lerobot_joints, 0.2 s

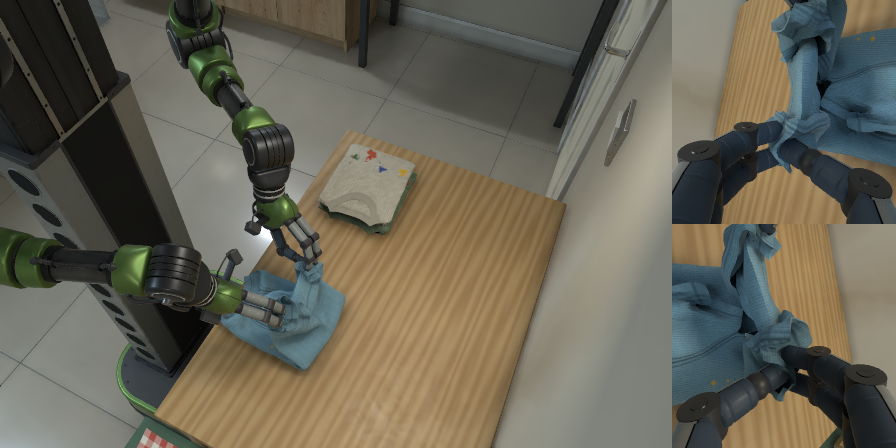R joints -20 -34 127 15 -81 9, 341 -86 912, 70 33 -63, 69 -9 72, 0, tips 0 -4 141, 12 6 144, -12 6 145. L joints -34 -31 125 12 -80 25, 337 41 913, 70 -32 -64, -69 -10 -71, 0, tips 0 4 141, 12 -9 145, -12 -9 145. Torso joints 717. Base. Camera 642 -437 1805, -26 53 -81, 90 44 -1
{"right_j1.pos": -19.6, "right_j2.pos": -34.4, "right_j3.pos": 126.8, "right_j4.pos": 15.4, "right_j5.pos": -81.1, "right_j6.pos": 9.2, "right_grip.pos": 0, "right_thumb_x.pos": 0.0, "right_thumb_y.pos": -4.2, "right_thumb_z.pos": 141.0, "right_index_x.pos": 11.5, "right_index_y.pos": 6.5, "right_index_z.pos": 144.2, "right_middle_x.pos": -11.5, "right_middle_y.pos": 6.4, "right_middle_z.pos": 144.6, "left_j1.pos": -34.2, "left_j2.pos": -31.4, "left_j3.pos": 125.5, "left_j4.pos": 12.0, "left_j5.pos": -79.5, "left_j6.pos": 24.7, "left_grip.pos": 0, "left_thumb_x.pos": 0.0, "left_thumb_y.pos": 4.4, "left_thumb_z.pos": 140.8, "left_index_x.pos": 11.5, "left_index_y.pos": -9.0, "left_index_z.pos": 144.9, "left_middle_x.pos": -11.5, "left_middle_y.pos": -8.7, "left_middle_z.pos": 145.0, "t1.pos": 716.5, "forward.pos": 0.0, "left.pos": 0.0, "turn_left.pos": 0.0}

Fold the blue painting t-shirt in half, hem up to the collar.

{"right_j1.pos": -21.5, "right_j2.pos": -37.1, "right_j3.pos": 125.5, "right_j4.pos": 15.3, "right_j5.pos": -76.8, "right_j6.pos": 9.9, "right_grip.pos": 0, "right_thumb_x.pos": 0.0, "right_thumb_y.pos": 16.3, "right_thumb_z.pos": 128.3, "right_index_x.pos": 11.5, "right_index_y.pos": -12.0, "right_index_z.pos": 134.5, "right_middle_x.pos": -11.5, "right_middle_y.pos": -12.8, "right_middle_z.pos": 134.7, "left_j1.pos": -38.1, "left_j2.pos": -33.6, "left_j3.pos": 124.2, "left_j4.pos": 11.2, "left_j5.pos": -75.3, "left_j6.pos": 27.8, "left_grip.pos": 0, "left_thumb_x.pos": 0.0, "left_thumb_y.pos": -16.4, "left_thumb_z.pos": 127.6, "left_index_x.pos": 11.5, "left_index_y.pos": 11.5, "left_index_z.pos": 134.0, "left_middle_x.pos": -11.5, "left_middle_y.pos": 11.6, "left_middle_z.pos": 134.2, "t1.pos": 716.5, "forward.pos": 0.1, "left.pos": 0.1, "turn_left.pos": 0.0}
